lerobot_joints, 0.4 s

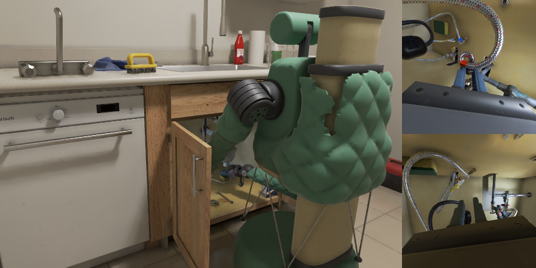R joints -6 9 -15 103 4 -23 -9, 723 -130 119, 92 24 -32, -32 93 -20, 20. L joints 35 3 -9 67 42 -96 7, 909 87 194, 0 -57 -82, 9 82 -57, 15. Torso joints 283. Base. Camera -733 950 906, 82 -51 -28, -53 -85 1
{"right_j1.pos": -6.1, "right_j2.pos": 8.6, "right_j3.pos": -14.5, "right_j4.pos": 102.9, "right_j5.pos": 4.0, "right_j6.pos": -23.1, "right_j7.pos": -9.2, "right_grip.pos": 18, "left_j1.pos": 35.3, "left_j2.pos": 2.7, "left_j3.pos": -8.6, "left_j4.pos": 67.4, "left_j5.pos": 42.1, "left_j6.pos": -95.6, "left_j7.pos": 7.3, "left_grip.pos": 14, "t1.pos": 282.9, "forward.pos": 0.0, "left.pos": 0.0, "turn_left.pos": 0.0}

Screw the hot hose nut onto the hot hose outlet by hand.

{"right_j1.pos": -6.1, "right_j2.pos": 8.6, "right_j3.pos": -14.5, "right_j4.pos": 102.9, "right_j5.pos": 4.0, "right_j6.pos": -23.1, "right_j7.pos": -9.2, "right_grip.pos": 18, "left_j1.pos": 35.3, "left_j2.pos": 2.7, "left_j3.pos": -8.6, "left_j4.pos": 67.4, "left_j5.pos": 42.1, "left_j6.pos": -95.6, "left_j7.pos": 7.2, "left_grip.pos": 0, "t1.pos": 283.0, "forward.pos": 0.0, "left.pos": 0.0, "turn_left.pos": 0.0}
